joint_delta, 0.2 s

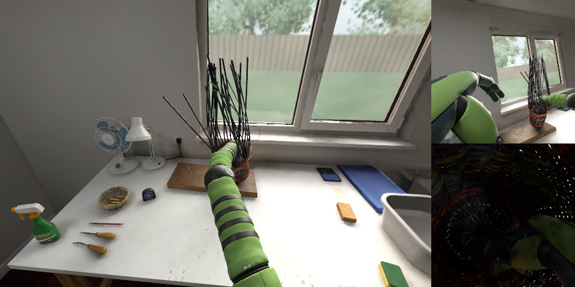R joints 12 68 -73 50 46 61 84, 696 -725 98, 49 18 -85, -59 -65 -48, 1, tips 22 36 148, 15 67 144, 7 37 69. L joints 15 31 21 63 50 78 -65, 666 149 559, -15 -72 -68, -42 67 -61, 118, tips 15 27 141, 23 -110 144, 6 -110 144. Torso joints 577. Head -40 29. Camera 44 -59 837, 67 -56 -49, -64 -77 0

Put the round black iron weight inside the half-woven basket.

R510499504484498521498532t488465496i501506499m500497513
